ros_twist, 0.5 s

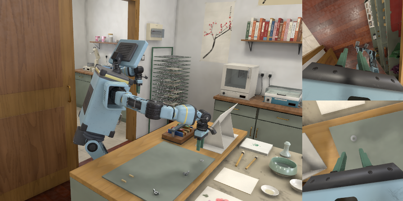R 490 -603 87, -1 1 -100, -81 -59 0, 39. L 342 307 241, 0 0 -100, 1 -100 0, 30. Base. Camera -266 -1772 742, 32 91 -26, 94 -33 4

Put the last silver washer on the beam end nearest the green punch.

right_twist: {linear: {x: 0.006, y: -0.055, z: -0.093}, angular: {x: -0.01, y: 0.00, z: -0.02}}
right_gripper: {position: 0.039}
left_twist: {linear: {x: 0.000, y: 0.000, z: 0.000}, angular: {x: 0.00, y: 0.00, z: 0.00}}
left_gripper: {position: 0.030}
cmd_vel: {linear: {x: 0.000, y: 0.000}, angular: {z: 0.000}}
